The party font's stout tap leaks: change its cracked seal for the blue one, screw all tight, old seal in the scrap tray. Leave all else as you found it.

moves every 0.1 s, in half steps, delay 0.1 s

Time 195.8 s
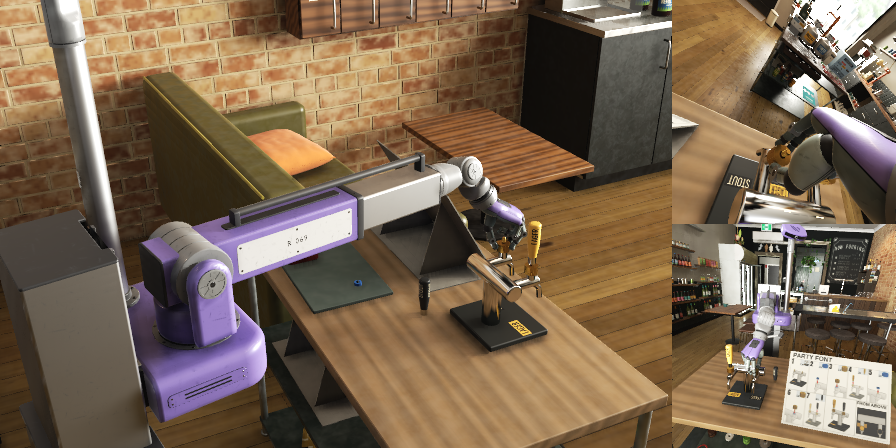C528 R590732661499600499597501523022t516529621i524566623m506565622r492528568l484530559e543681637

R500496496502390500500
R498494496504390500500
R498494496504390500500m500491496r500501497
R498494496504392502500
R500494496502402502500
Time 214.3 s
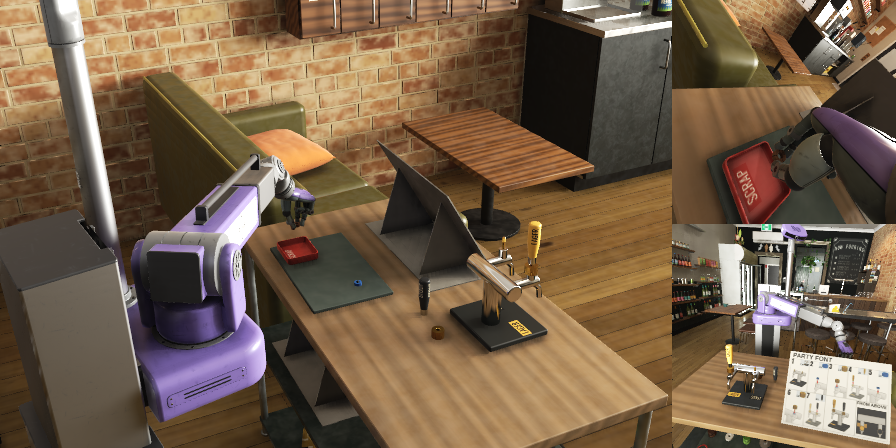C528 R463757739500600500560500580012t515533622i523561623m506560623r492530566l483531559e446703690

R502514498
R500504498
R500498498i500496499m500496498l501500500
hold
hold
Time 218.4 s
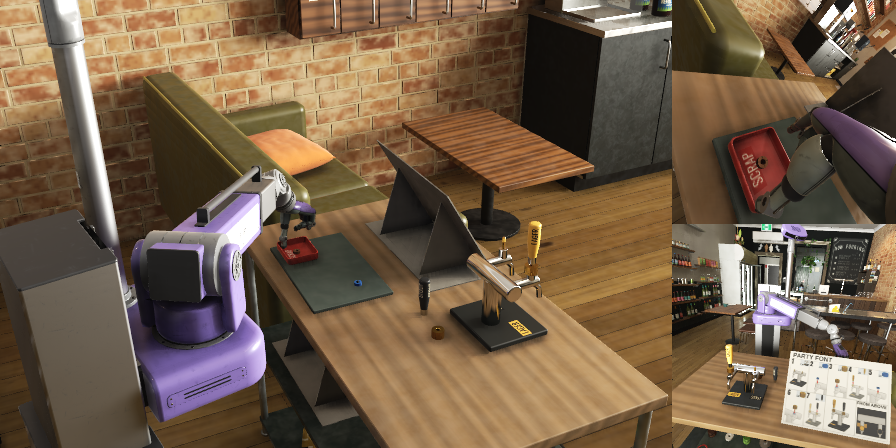C528 R465760732500600500559500581060t515493622i515601619m506536587r492532578l482532570e448705682

R565502429500502500500t500511500i500490503
R573502421500504500500t500509497i500490498
R575502417t500511489i500490491
R575502419498504500500t500510487i500490486
R577502419t501509488i501490486
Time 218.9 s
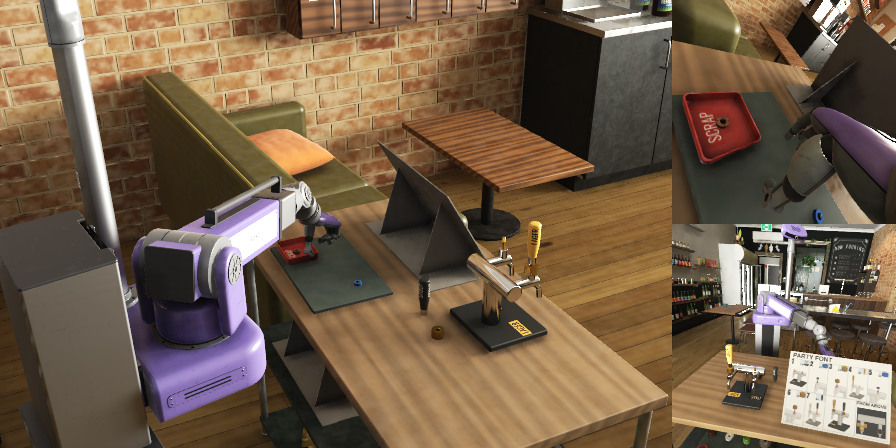C528 R482761714500600501560500580036t515510615i515585616m506536587r492532578l482532570e459705668

R577506419500504500500t501508493i501490492
R575508419500504498500t501509495i501490497
R567514425t501505498i501498499
R554518442498502500500t501504498i501497499
R538520460500502500500t500501500i500498499
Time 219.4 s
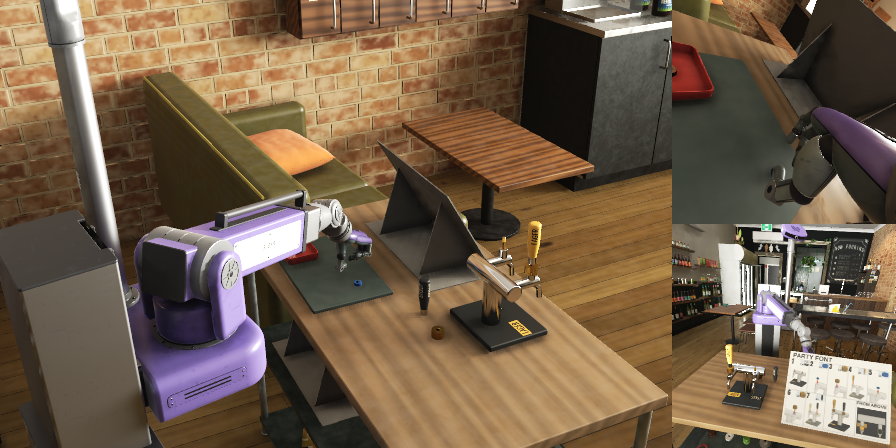C528 R502765693500600500562500578018t517522605i517573605m506536587r492532578l482532570e476708648

R520516480t500506499i501491498m500499498r500499498l501500499
R506510492t500501499i500499500m500501500r499500500l501500501
Rt500503499i500497500m500501500
Rt501500500i499502501r500500501
hold
Rt500499500
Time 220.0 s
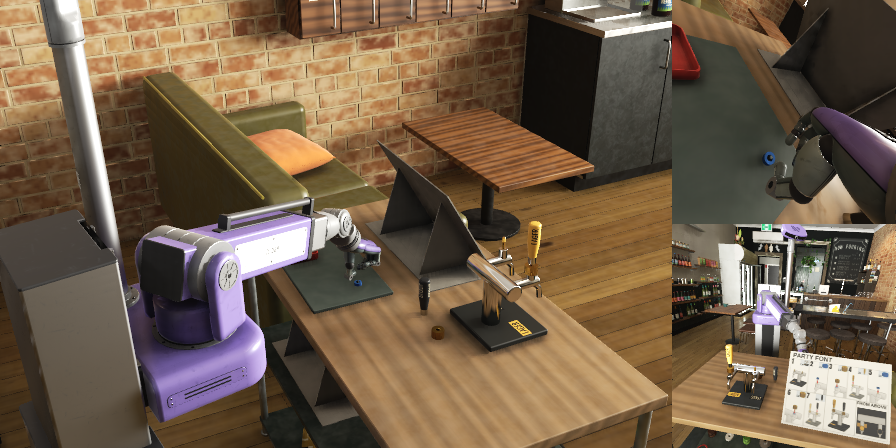C528 R505767691500600500563500578013t518525604i517569605m506537586r491531579l482532571e478710646

R500502498i500501500
R500518498
R500534500
R500538500
R498534498
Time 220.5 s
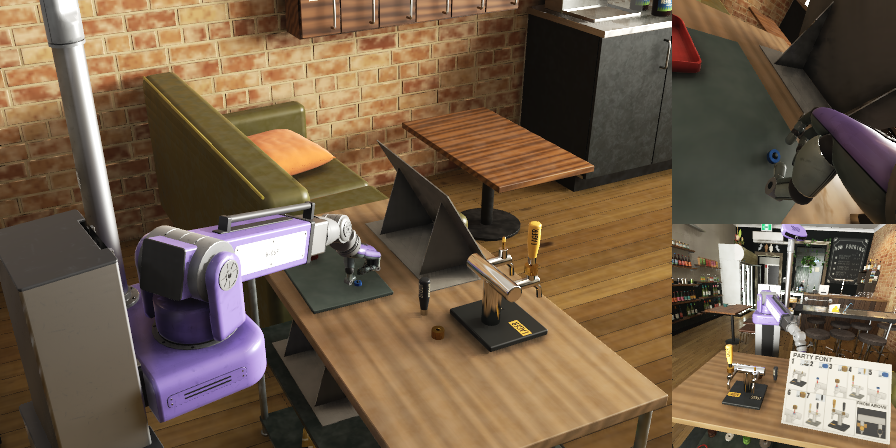C528 R505773691500600500563500578014t517525604i517570605m506537586r492531579l482532571e478715646

R500524498
R500516498
R500506498
hold
R500502498
hold
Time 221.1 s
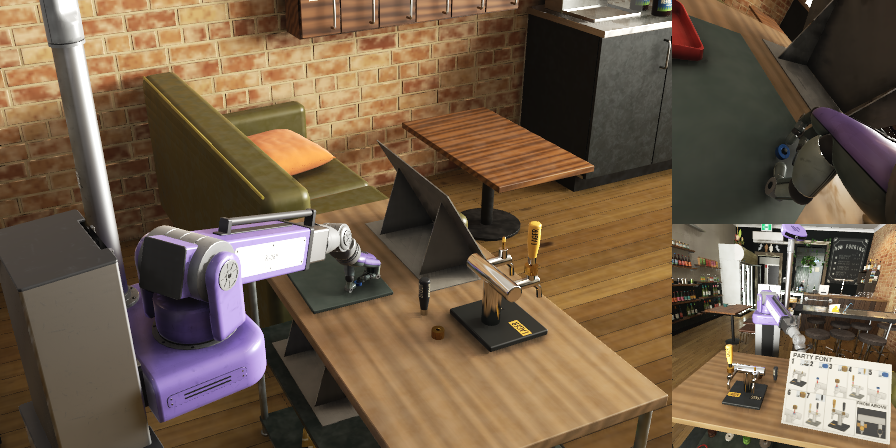C528 R505777691500600501563499578014t517525604i517570604m506537586r492531579l482532571e478718646

hold
Rt500503500i500498501
Rt500507500i500494500
Rt500510500i501491500
Ri500495500
Rt500500499i500499500m500499498r500499497l501500499
Rt501499499m500498496r500499496l501499497
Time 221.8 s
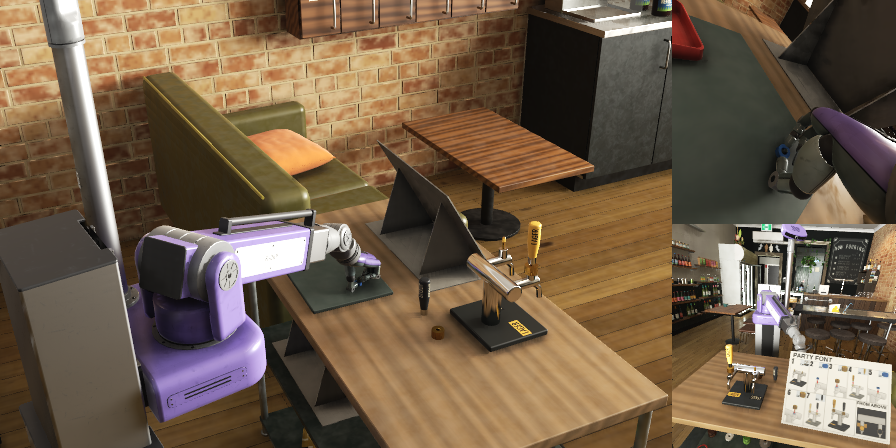C528 R505777691500600500563500578002t517533604i518564604m506537586r492531579l482532571e478718646

Rt501500499i500498500m500498496r500499496l502499496
Rt500502499i500498500m500498496r500499496l502499496
Ri500498500m500498496r500499496l501500497
Rt500503500i500497500m500499496r500499496l501500497
Rm500499496r500499496
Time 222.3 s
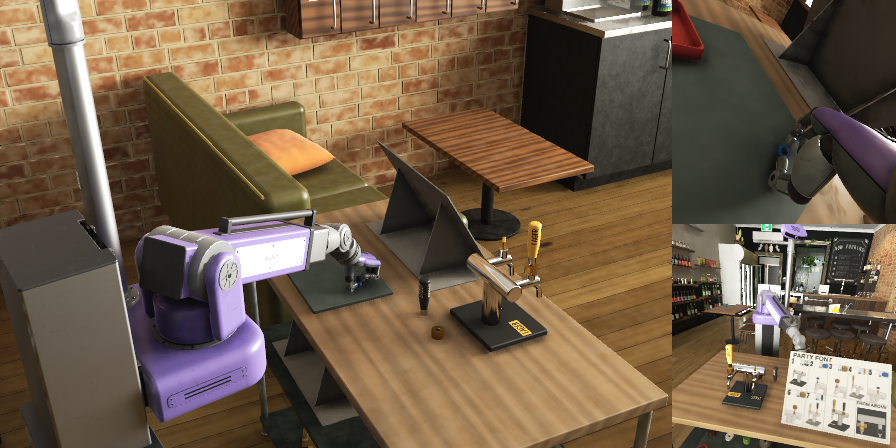C528 R505777691500600500563500578001t518533603i518563604m506534580r492530573l483531565e478718646

R500498498m500499496r500499496l501500498
R500494498t500503499
R500490498t500504499r500500497l500501499
R500482498i500496498
R500474498500502500500
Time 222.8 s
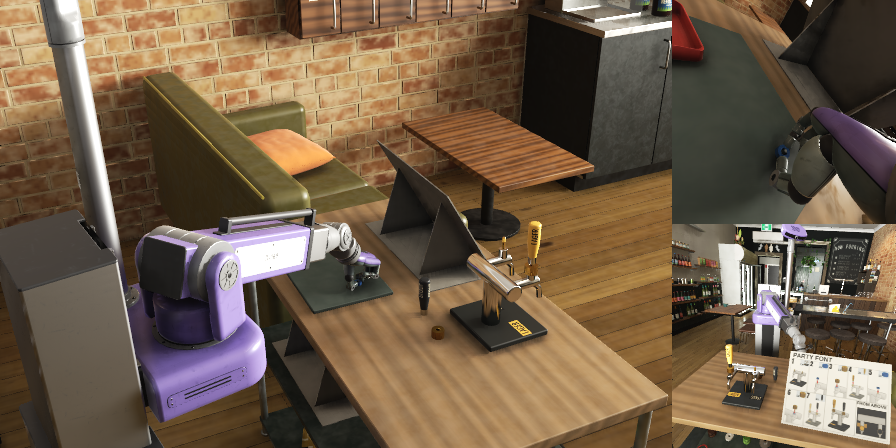C528 R505776691500600500563500578000t517533604i518562605m506533576r492529569l483531561e478716646

R502462496500504500500
R508450494500508500500
R522430490500510500500
R536418486500512500500
R552418480500514500500
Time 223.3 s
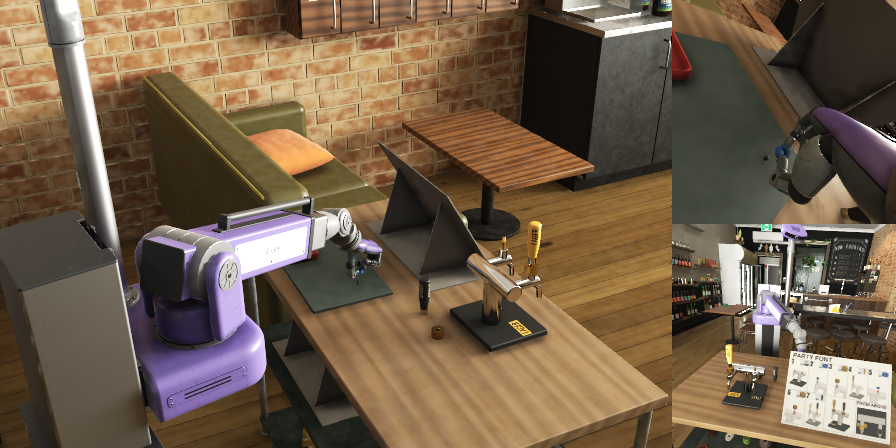C528 R508762690500600500568500574000t517533604i518562604m506533576r492529569l483531561e480704645

R566426473500516500500
R576436469500516500500
R582446467500516500500
R586454465498514498500
R590458465498514498500
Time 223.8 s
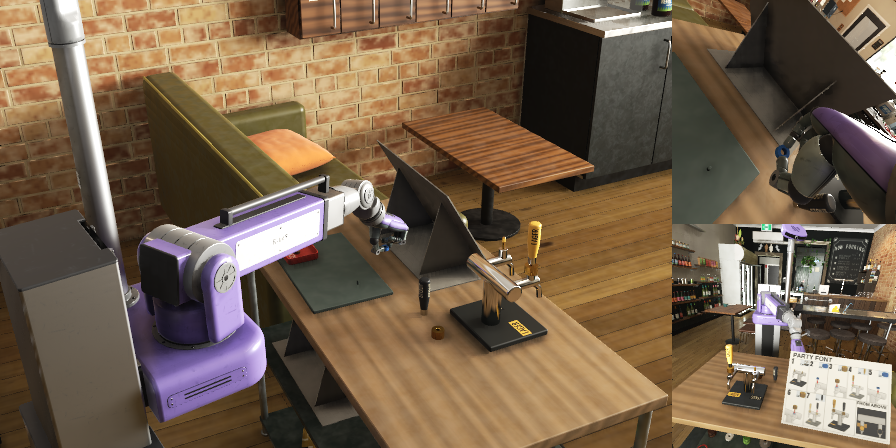C528 R526745683499600500577500563000t517533604i518562604m506533576r492529569l483531561e494691642

R590462465500516498500
R592462463500516498500
R590462463500514500500
R590462463500514500500
R592462463500516498500
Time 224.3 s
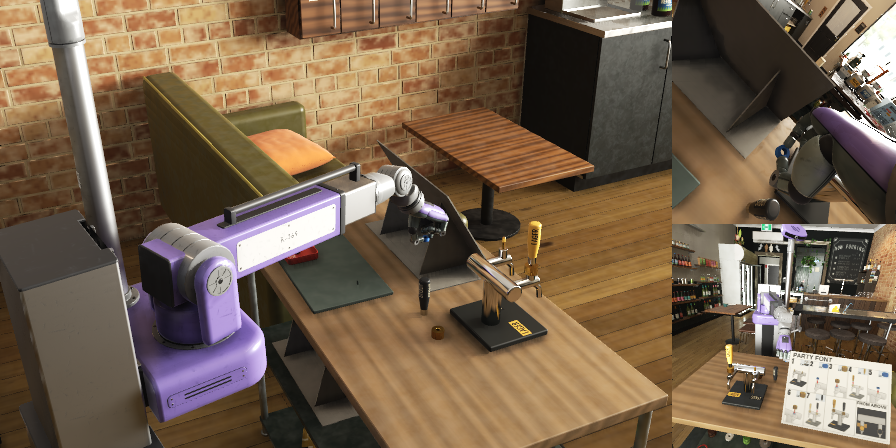C528 R551735674499600500585501553000t517533604i518562604m506533576r492529569l483531561e513683638

R592462463500516498500
R590464463500516498500
R590464463500516498500
R590468463500516498500
R588472465500514500500
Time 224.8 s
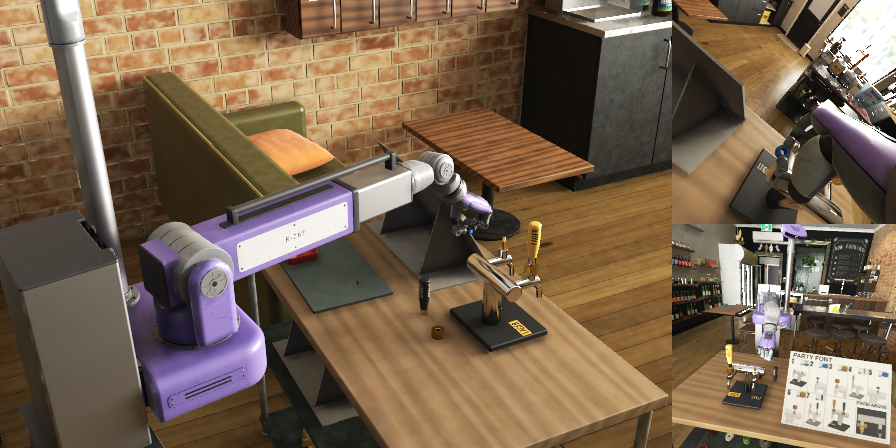C528 R575726665500600500592500540000t517533604i518562604m506533576r492529569l483531561e533675635

R576482469500512500500
R560492476500510498500
R532502484
R512506492
R504504496
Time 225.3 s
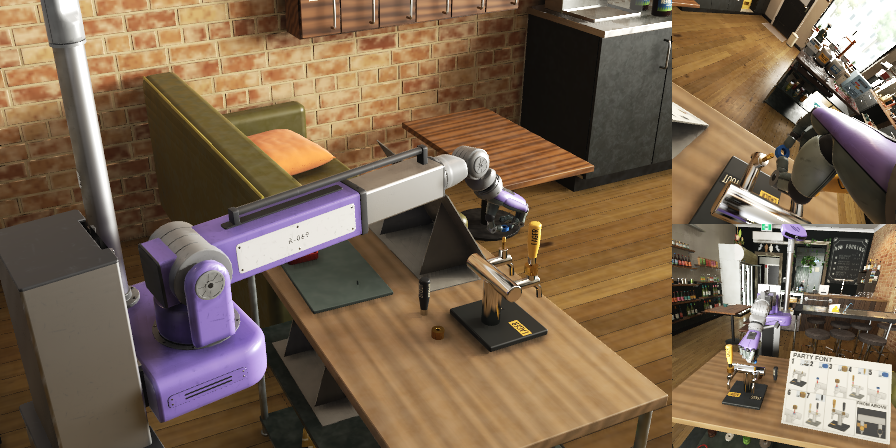C528 R591724659500600500595500532000t517533604i518562604m506533576r492529569l483531561e544674633

hold
hold
R498498498
hold
R498502500
R496508504
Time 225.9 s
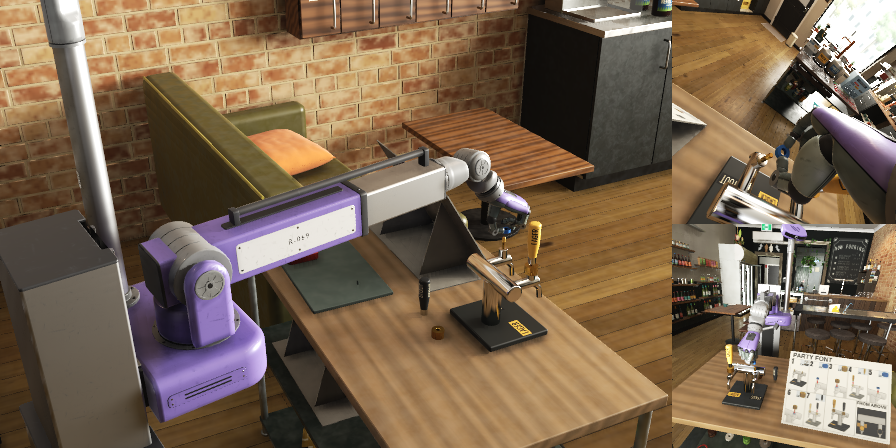C528 R591725659500600500595500532000t517533604i518562604m506533576r492529569l483531561e544675633

R496514504
R496516502
R498516500
R498516500
R498518500
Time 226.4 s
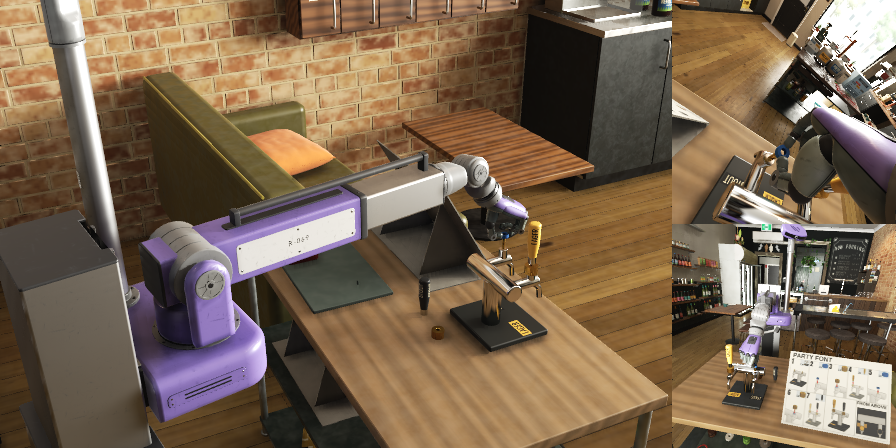C528 R590729660500600500595500532000t517533604i518562604m506533576r492529569l483531561e544679634

R498518498
R500516498
R500516498
R498518498
R498518498
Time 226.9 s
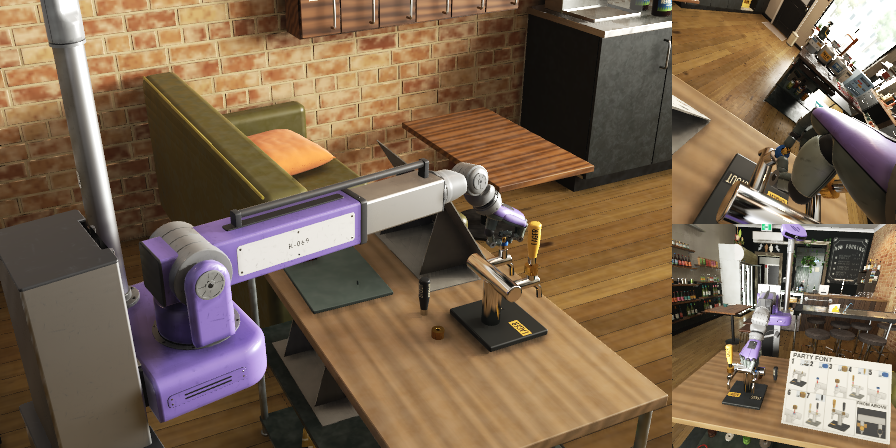C528 R590735660500600500595500532000t517533604i518562604m506533576r492529569l483531561e544683634

R500512498
hold
R498500496
hold
hold
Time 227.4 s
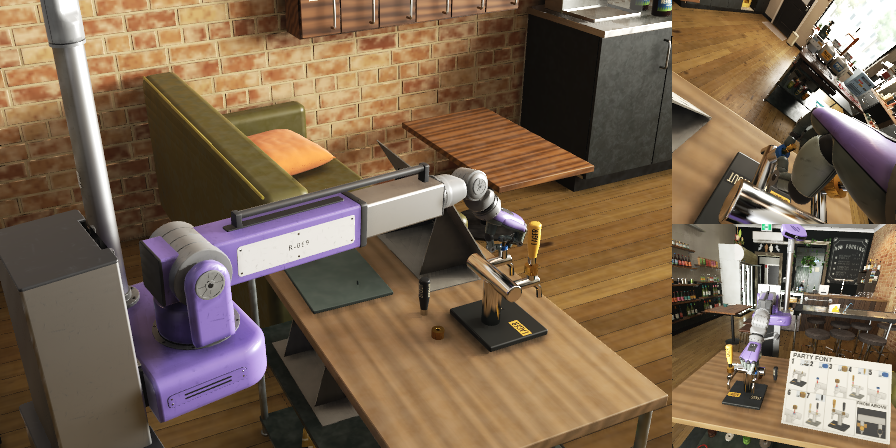C528 R590736660500600500595500532000t517533604i518562604m506533576r492529569l483531561e544685634

R500498498i500498499
Rt500501500i500499500
R500498498500498500500t500499500i500501500r500500501
Rr500500501
R500494498500500500500t500499500i500501500r500500499
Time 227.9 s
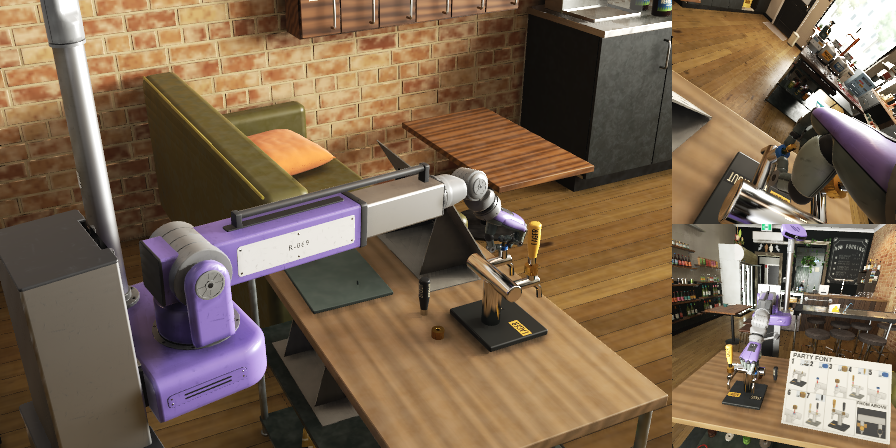C528 R590736660500600500594500533001t517532604i518563605m506533576r492529570l483531561e544685634

R498488498500502500500t500498500r500500499
R498476498t500496501i499503500
R498464498t500494500i499505501m500501503r500500502l500500502
R500450498i499505500r499501503
R500440498500498500500t500498499m500501503r499502506l500500505
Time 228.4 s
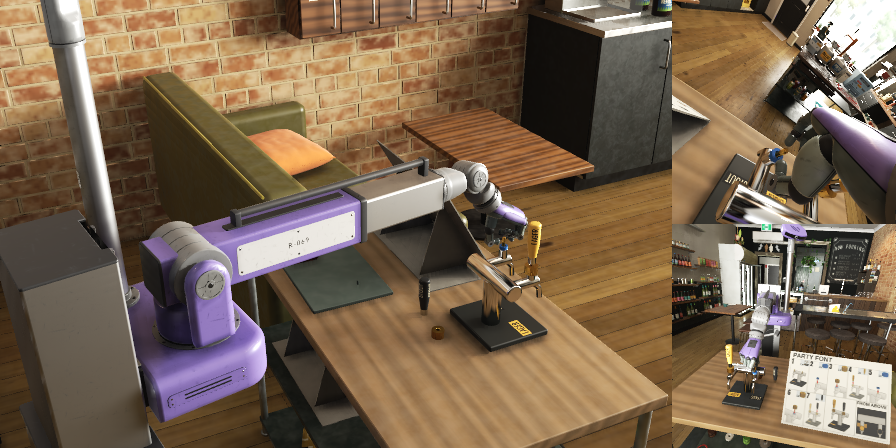C528 R590729660500600500595500532010t517526604i517568605m506533578r492529571l482531563e544679634

R500440498i500501500m500501503r499502506l500500505
R498450498m500501503r500501503l500500505
R498472498m500501503r500500502
Rm500501503l500501502
R500498498m500501503r500500501l500501502
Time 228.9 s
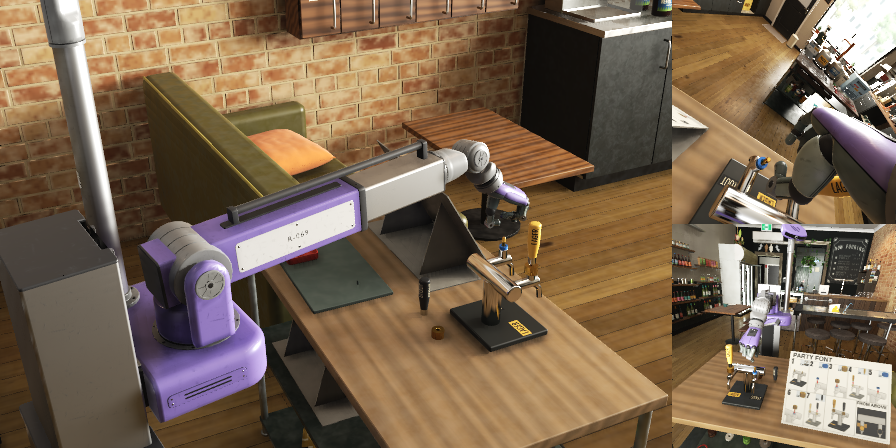C528 R590720660500600500594500533011t517526604i517570605m507535582r491531578l482531569e544671634

Rm500501503l500501502
Rm500501503
Rt500499501i500501502m500501503
Rt501495506i499509509m499506512
Rt503483515i501520514m498523529
Rt501472516i502526511m499545533
Rt499471511i505524504m501554524
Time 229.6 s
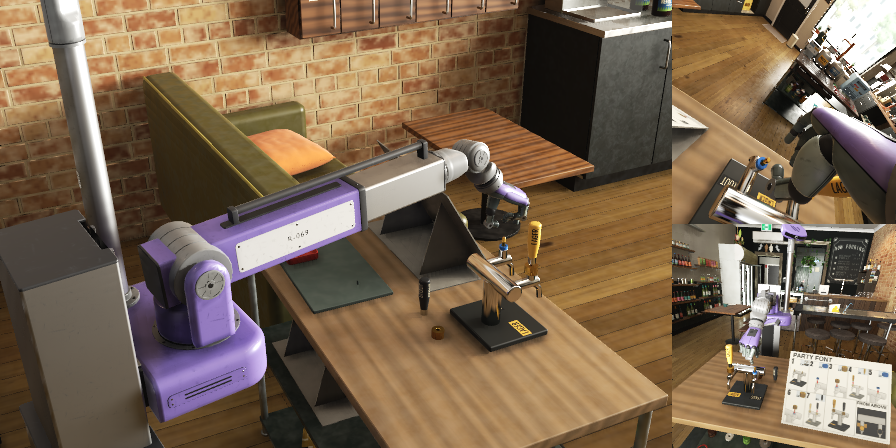C528 R590720660500600500594500533037t519515615i517585618m505549607r491531578l482532570e544671634

Ri506514500m502546509
Rt499491500m501527501
Rt497497499
hold
R488496490500494500500t498503500i500497501m500495500
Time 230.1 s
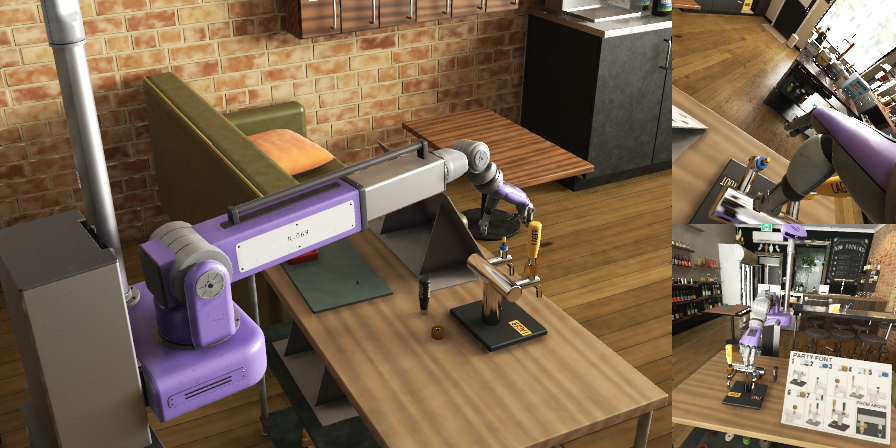C528 R590720660500600500594500533093t516490622i524603619m506604623r491531578l482532570e544671634

R468496478500486500500t499507500i500494502m500491500
R448508462502480500500t500510500i500492502m500489500
R430528451500472500500t500510500i500490502m500489500
R422544449500468500500t500510500i500491502m500489500
R422550449500468500500t500511500i500492501m500489500
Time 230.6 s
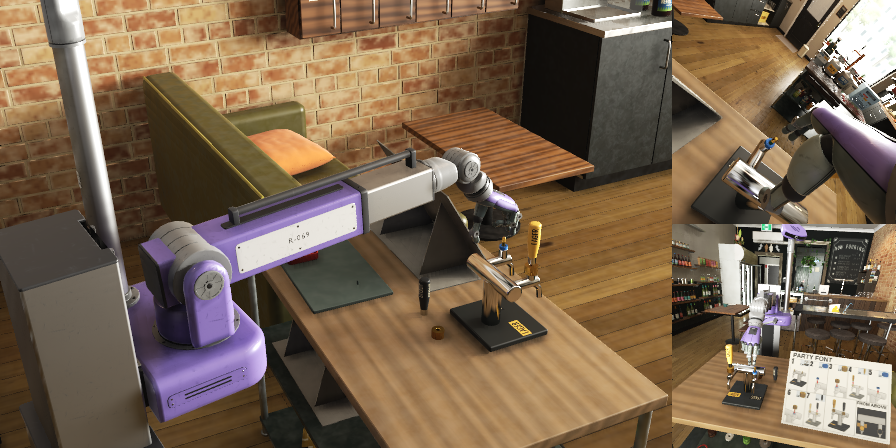C528 R580723654500600500589500546079t515500622i524594622m506593623r491531578l482532570e536673624

R424556449500468502500t500510500i500492501m500489500
R426560451500466502500t500508500i500494500m500495500
R430566453500466502500t500506500i500494500m500496500
R436574456500466502500t500505500i500495500
R446584462500466502500t500499500i500495500
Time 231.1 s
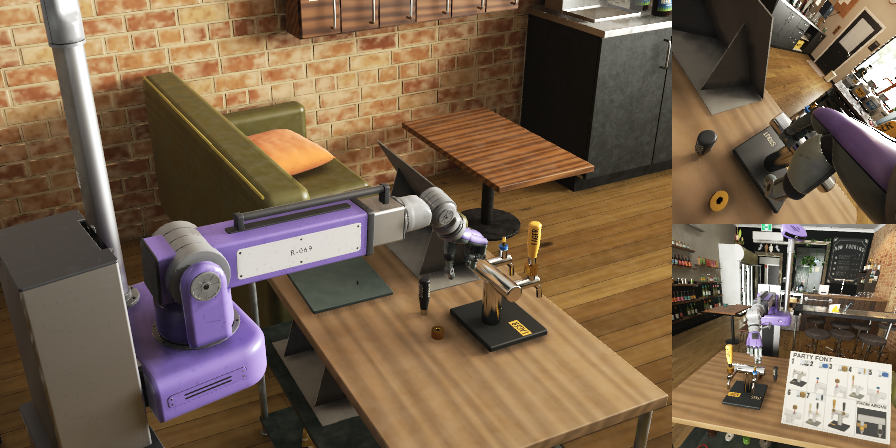C528 R559740640501600500569500573051t515515622i524582623m506579623r491531578l482532570e519689604

R456590468500468502500t499500500i500497500
R470582478500472502500t500498500i500499500m500499500
R484570486500476500500t501511498i500494500m500494499r500500498l501500499
R494548494500484500500t500501500i500499500m501500500r500500499l500501501
R498526498t499500500i500501500m500502500
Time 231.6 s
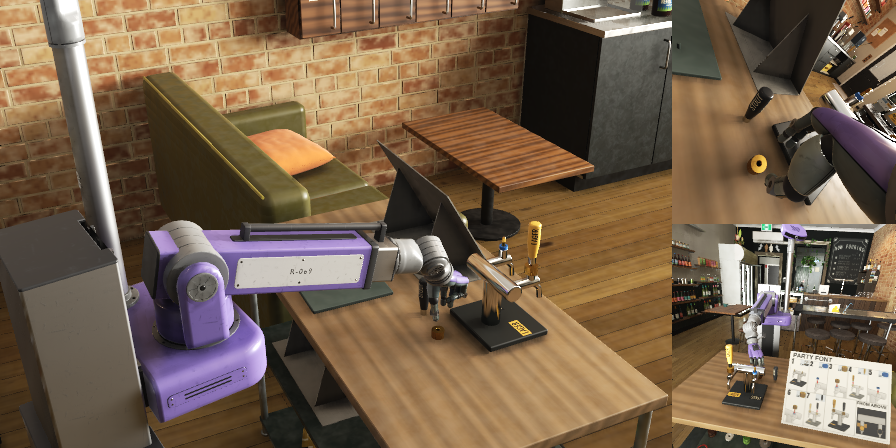C528 R550760634501600500549500587045t515517622i524577623m506577623r491531578l482532570e518704598

R498512498t499497501
Rt500499500m500501500
hold
hold
R494514500
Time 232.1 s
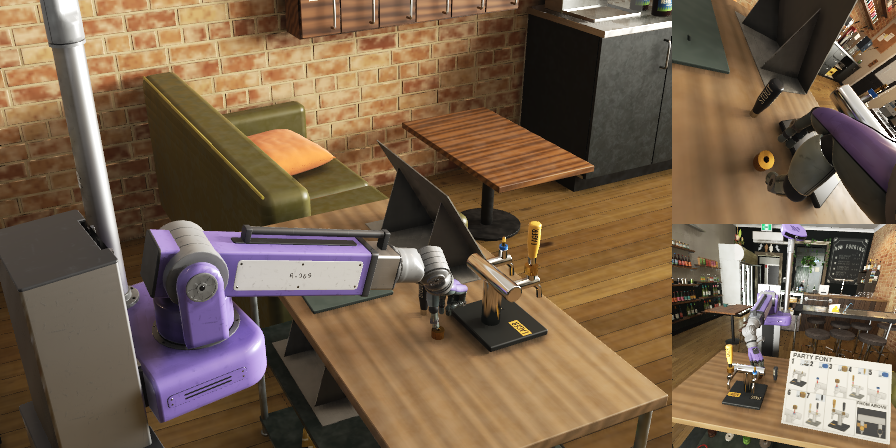C528 R550764634500600500546500589046t515517622i524578623m506578623r491531578l482533570e518707598

R490530502
R492536502
R496534500
R500528498
R500520498
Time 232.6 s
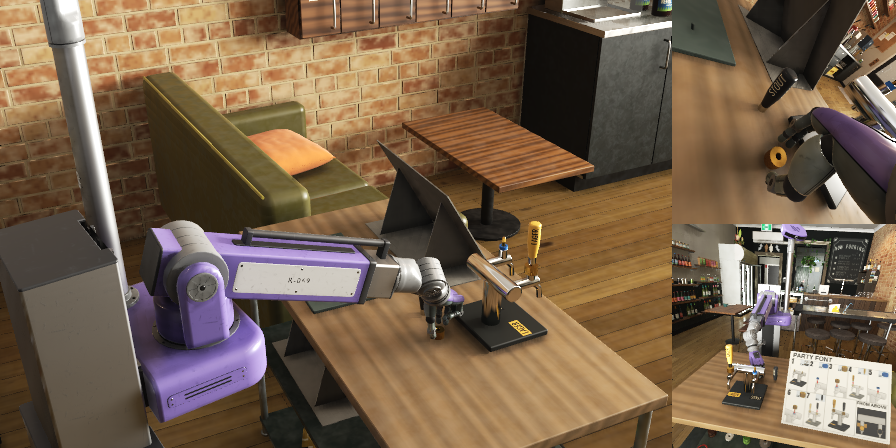C528 R549772634500600500546500589046t515517622i524578623m507578623r491531578l482533570e517714598

hold
R498502500
hold
Rt500503500i500497500m500497500
Rt500507500i500493500m500493500
Rt500510500i500490500m500490500
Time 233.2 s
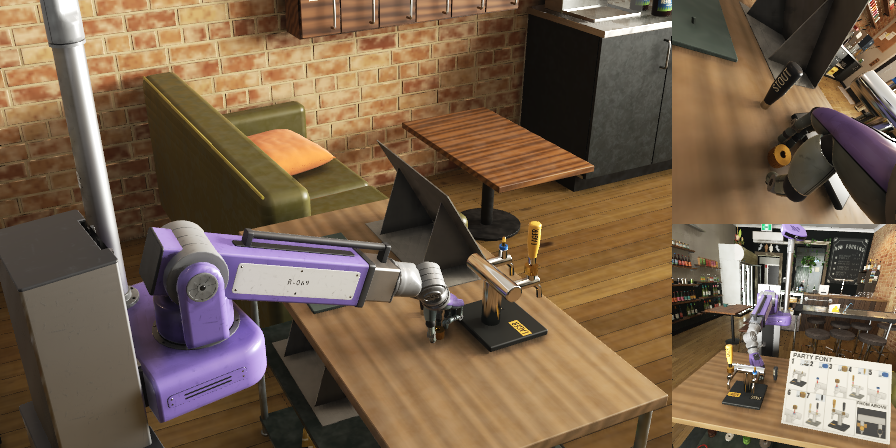C528 R549774634500600500546500589043t515519622i524576623m507576623r491531578l482533570e517715598

Rt500511500i500489500m500489500
Rt500509500i500495500m500495500
Rt500498500i500496500m500498500
Rt500503498m500498499l501500500
Rt501508497i499494499m500495498r500499496l501499497
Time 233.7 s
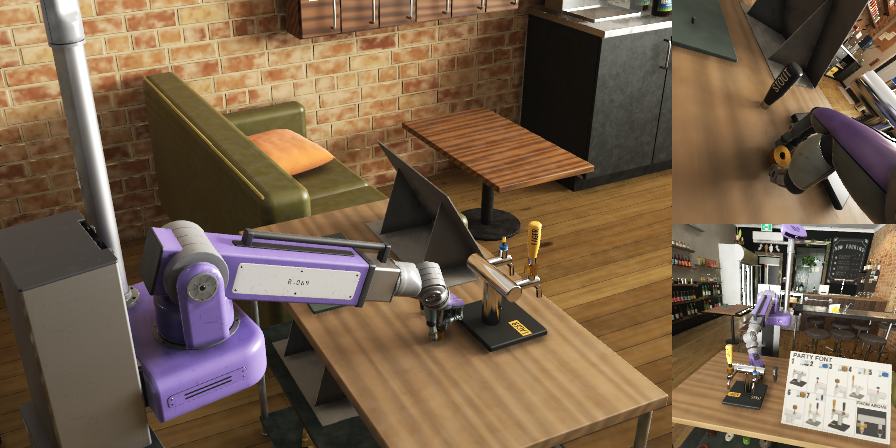C528 R549774634500600500546500589026t515526622i524567623m507567623r491531578l482533570e517715598

Rt502513496i499494498m499495498l502499496
Rr500499496
Rt501512497i499493499m500494499r500499496l502500496
R500498498m500494498r500499496l501499496
Rr500499496l501499496
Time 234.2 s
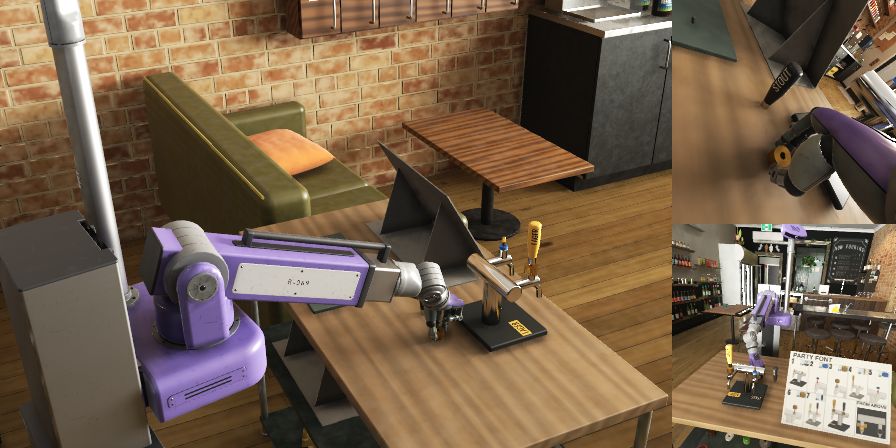C528 R549774634500600500546500589023t515528621i524566623m506566623r492530573l483531565e517715598

Rr500499496l501499496
Rr500499496l501500496
R500494498500498500500r500499496
R500470500500494500500r500499496l500500498
R502442500500490500500
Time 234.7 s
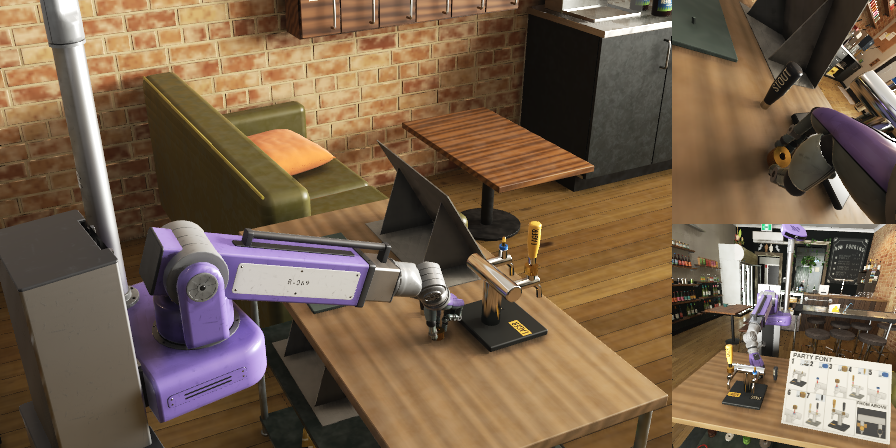C528 R549773634500600500545500589023t515527622i524565623m506566622r492528568l484530558e518713598

R508418504500484500500r500500497l500501499
R516402508500476500500
R526396514500474500500
R534400520500474502500r500501498
R544408528502472502500
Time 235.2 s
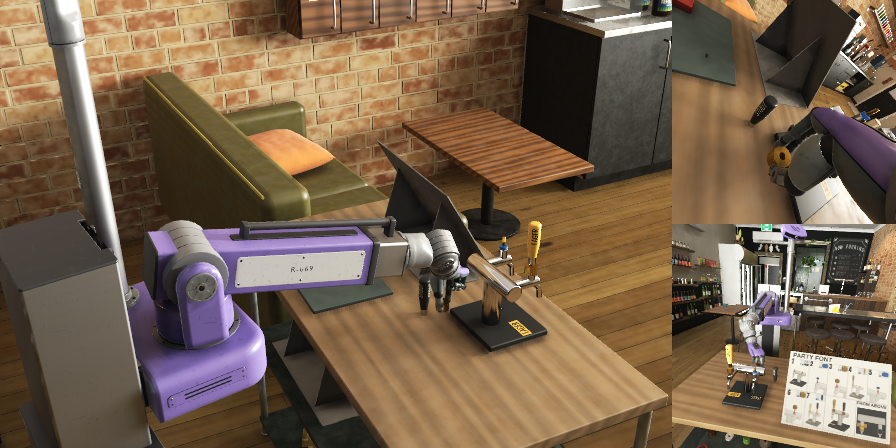C528 R553750637501600499529500596023t515527622i524565623m506566622r492528565l483531557e527693600

R554414534502472500500
R562420538500472500500
R568428541500474500500
R574434545502474500500
R576438545502474500500
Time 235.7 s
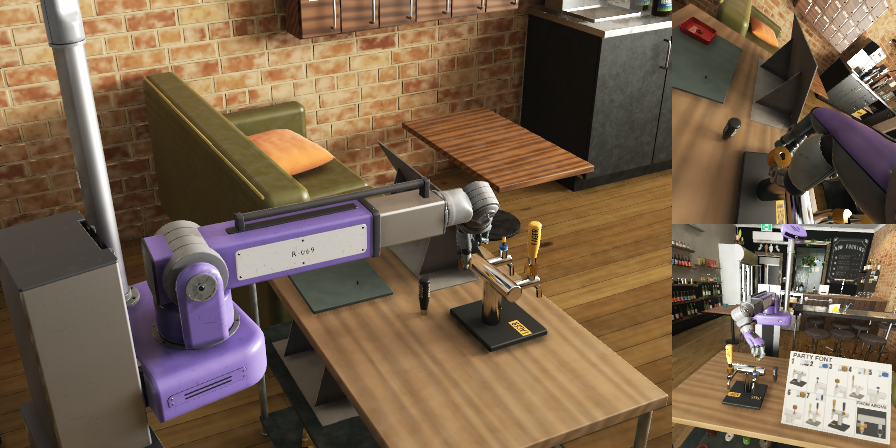C528 R568729647500600500504500600023t515527622i524565623m506566622r492529564l483531557e551677610

R576444545500474500500
R574448545500474500500
R566462541500478500500
R552476532502484500500
R530492518502490500500
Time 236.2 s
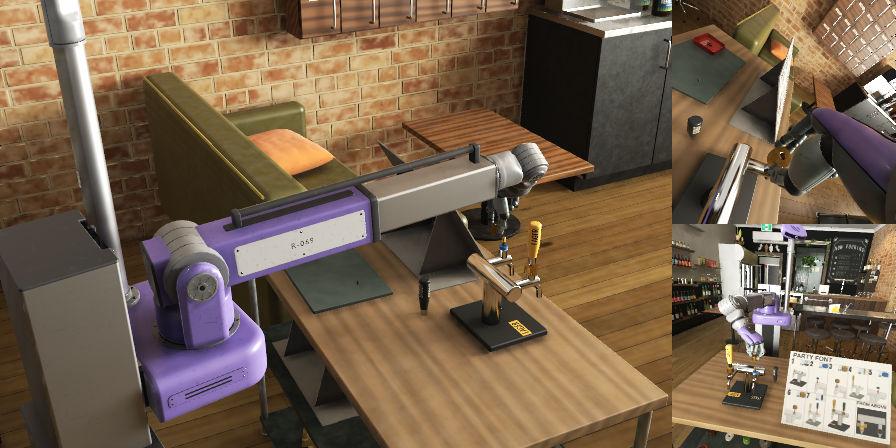C528 R587716659500600499481501598023t515527622i524565623m506566622r492529564l483531557e575667623

R512502506
hold
hold
hold
R498512498t500512497m500495499
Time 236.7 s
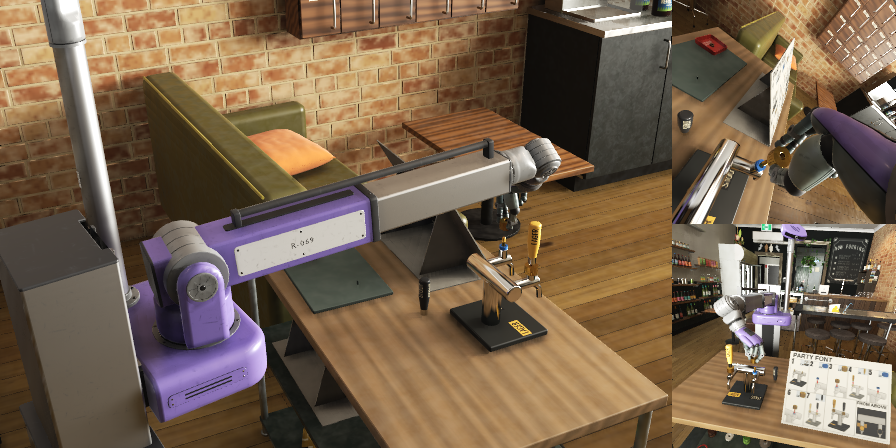C528 R590717661500600500478500598023t515527622i524565623m506566622r492529564l483531557e577668624

R496524500
R496528500
R498526500
R498526498
R498524498
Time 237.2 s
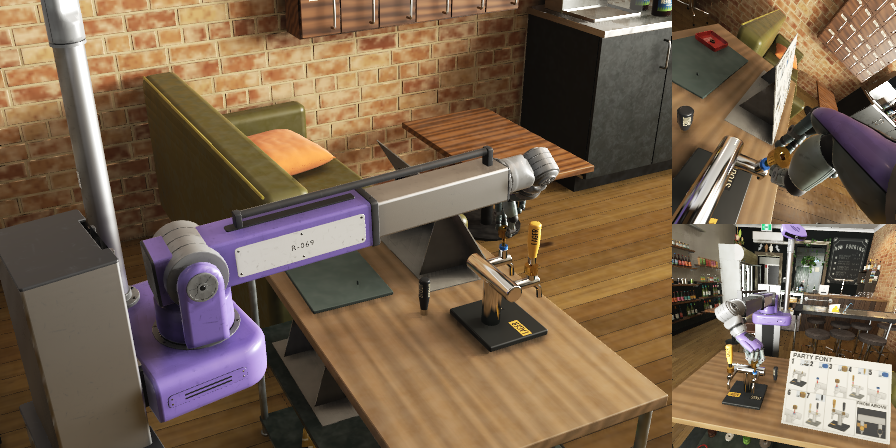C528 R590723661500600500479500598023t514527622i524565623m506566623r492529564l483531557e577674624

R498514498
hold
hold
hold
R500500498
R500504498
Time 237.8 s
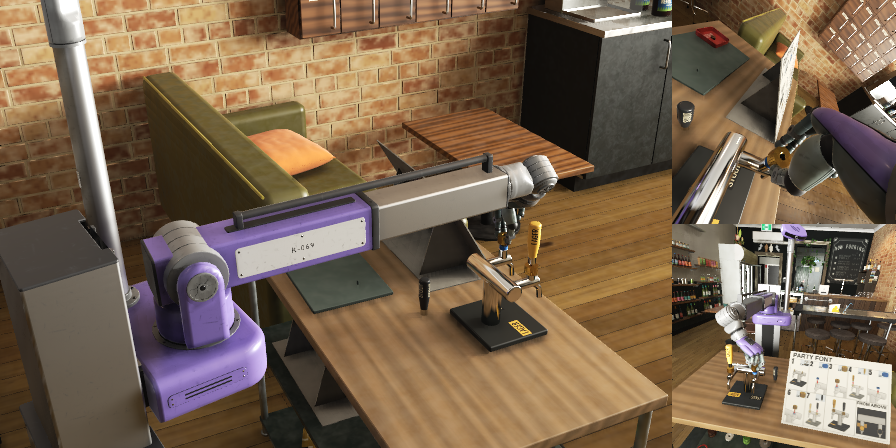C528 R590726661500600500479500598023t514527622i524565623m506566623r492529564l483531557e577676624

R500506498
R498506498
R498508498
R498508498
R500508498
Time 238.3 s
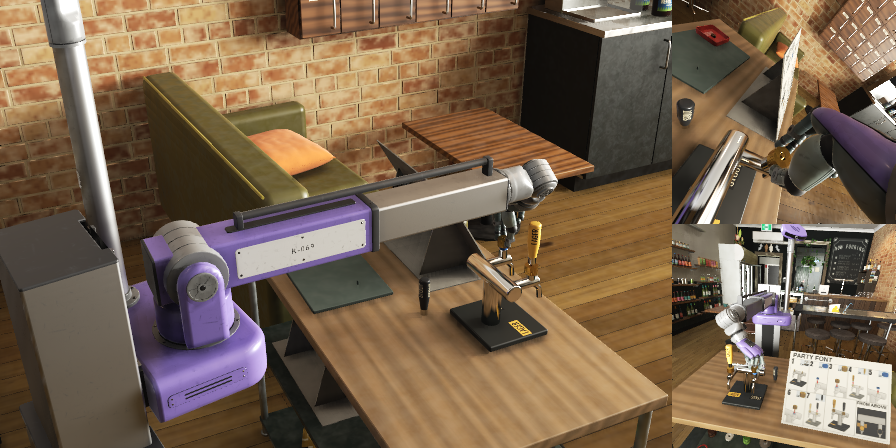C528 R590729661500600500479500598023t514527622i524565623m506566623r492529564l483531557e577679624

R498506498
R498506498
R498508498
R500508498
R500506498
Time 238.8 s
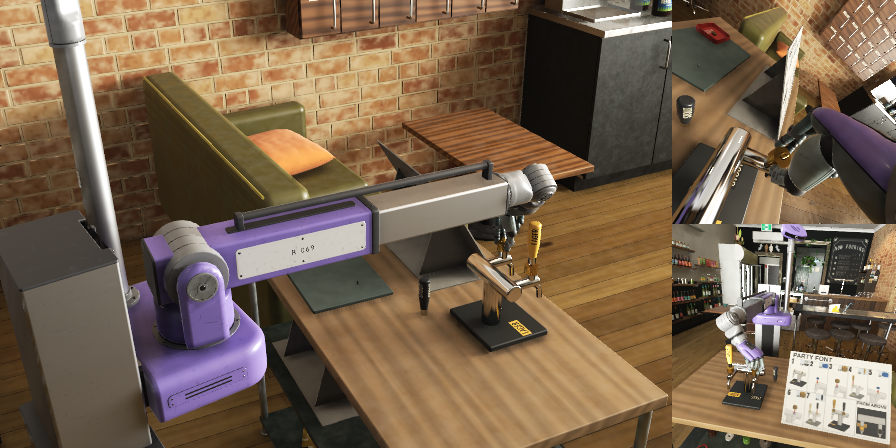C528 R590732661500600500479500598023t514527622i524565623m506566623r492529564l483531557e576681624

R500504498
R500498498
hold
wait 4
R500498498500504500500
R500500498500512500500t502516495i498491498m500493497
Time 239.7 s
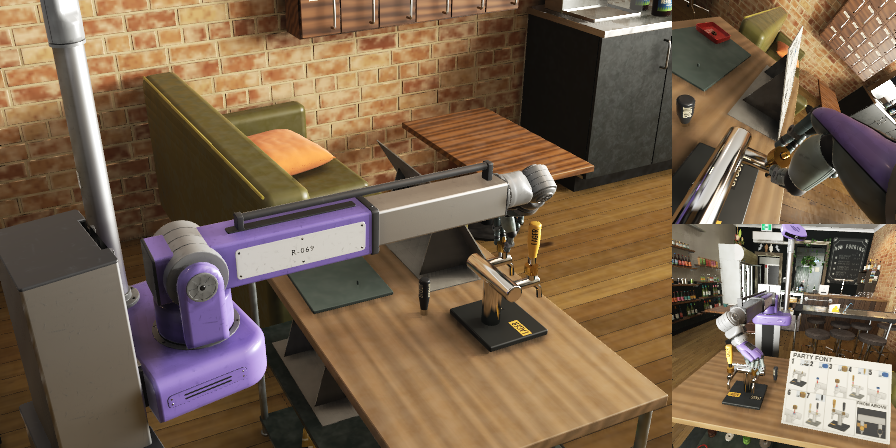C528 R590732661500600500479500598023t514527622i524565623m506566623r492529564l483531557e576681624

R500500498500538500500t502517495m500492497
R500500498500566500500t502517494
R500500500500590498500t502518494i498490497
R500500500500604498500
R500500500500612498500t501517494
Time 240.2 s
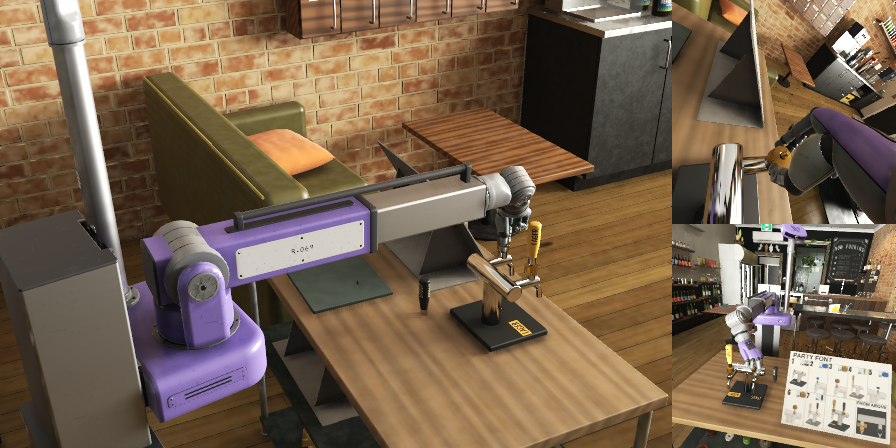C528 R590732661499600500542501591022t515528622i524565623m506565623r492529564l483531557e560681623

R500500502500610498500t501518494
R500500502500612498500
R502500500500612498500
R502498500498614498500
R502500500498612498500
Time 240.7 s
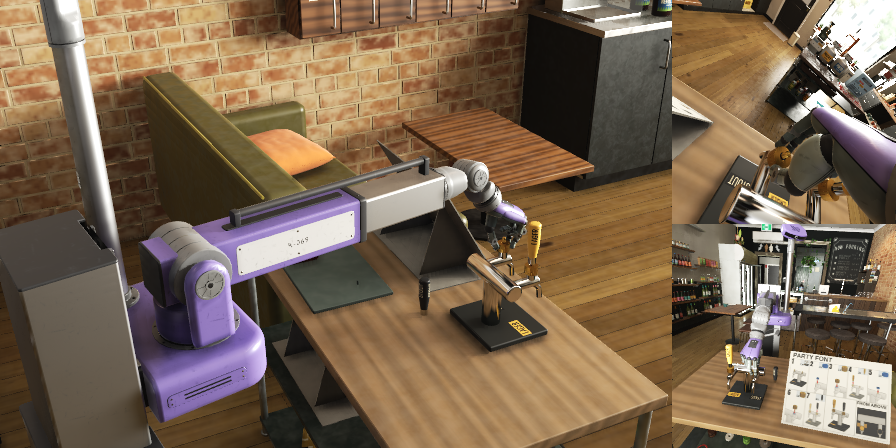C528 R590732662499600501597501523022t514528622i523564623m506565623r492529564l483531557e545681635

R504500500498614498500
R504500500498612500500
R504500498498614500500
R504498498498612500500
R504498498498600502500t505518494i499492498
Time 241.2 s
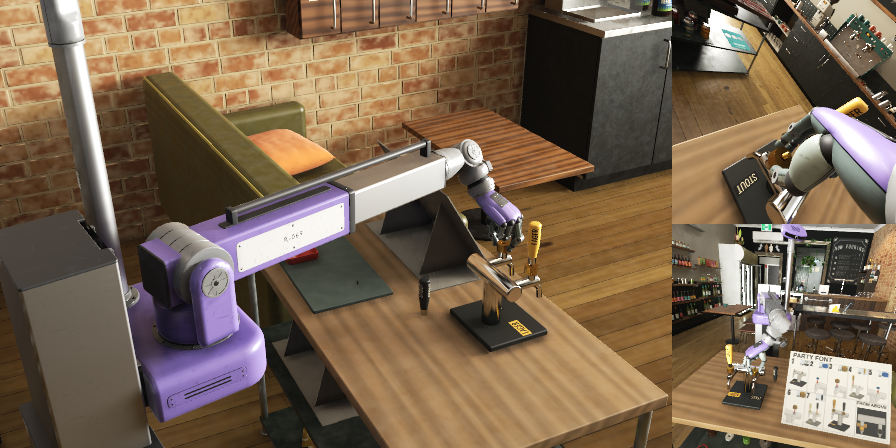C528 R591732662501600501563501422022t513527622i523564622m506565623r492529564l483531557e551681664

R502498498498582502500
R502498498498548502500
R502498498498518502500
Rt505518494m500490496
R500498498
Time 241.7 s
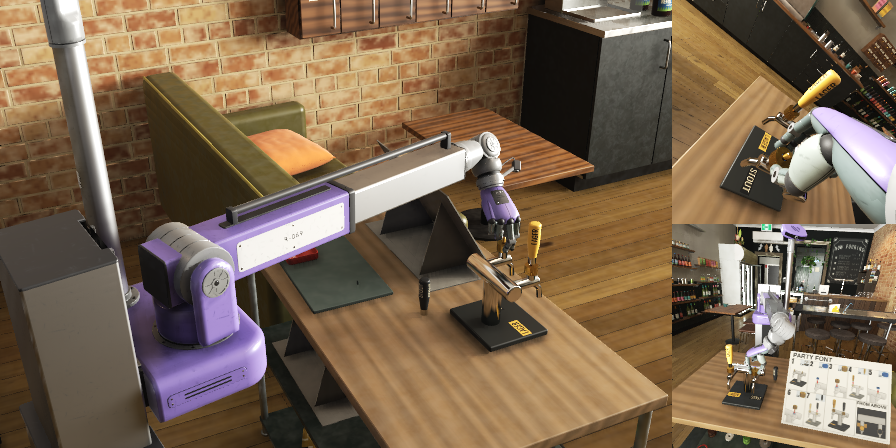C528 R591732662501600500529500404022t514528621i523563622m506566623r492529564l483531557e560681671

hold
R500500498t502509497i499496499m500495498
R498500498t499500500i500499500m500501500r500499500
R496500496500482500500i500501500r500500499
R496500498500452500500t500499500m500501500r500500499
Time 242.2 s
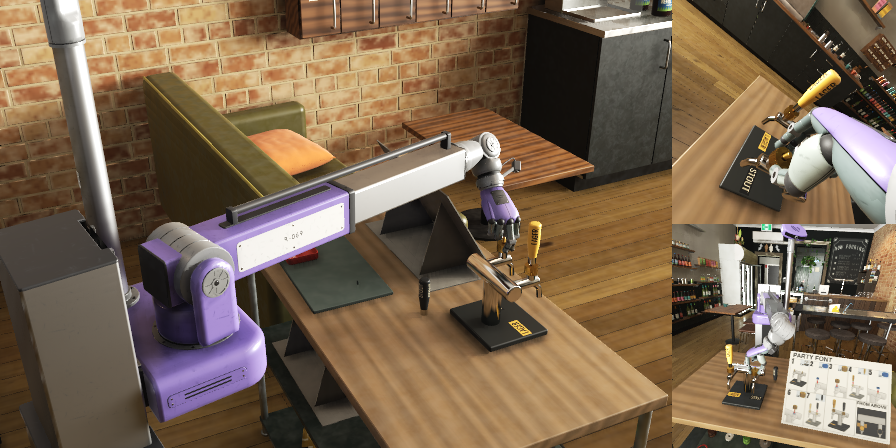C528 R591732662500600500533500406025t514526622i524564623m506567623r492529565l483531557e559681670

R496500496500424502500i500501500m500501500r500501500
R498498496500402502500t500499500i500501500m500501500
R498496496500390500500t500496500i500505500m500504500
R498496496502384498500i500504500
R498498496502384498500t499497499r500500499
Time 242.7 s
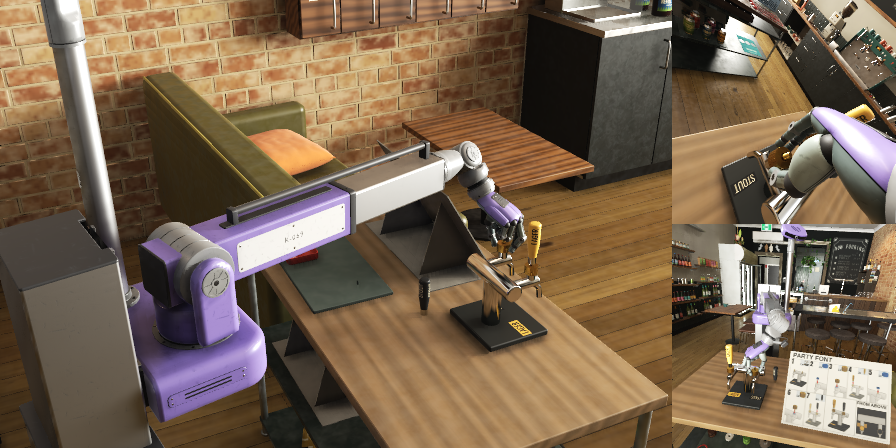C528 R591732661499600499594501465033t514522622i524569623m506571623r492529565l483531557e544681652

R498498498502386498500t500500499i500502500r499500505l500499505
R498498496502386500500t501501500i500502500m500501500r499499506l500499507
R498496494502384500500i500502500r499501510l499500506
R500496496504386500500i500502500l500500504
R502496496504386500500r500502505l500502507
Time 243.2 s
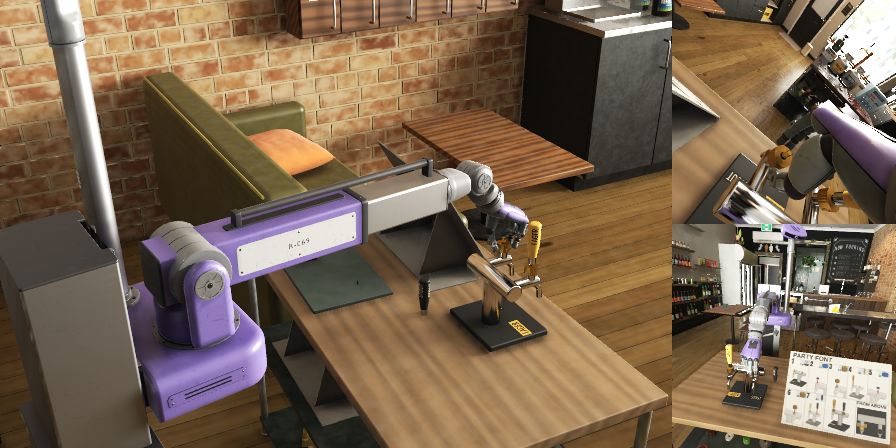C528 R590732661499600498584502554035t515522621i524571623m506573623r492529574l482531563e546681633

R502496496504384500500l500502507
R500496498504386502500r500501502
R500496498504392502500t500503500i500499500m500496500
R500496498502406502500t500504500i500495500m500495500
R500496498502432502500t500504500i500494500m500495500
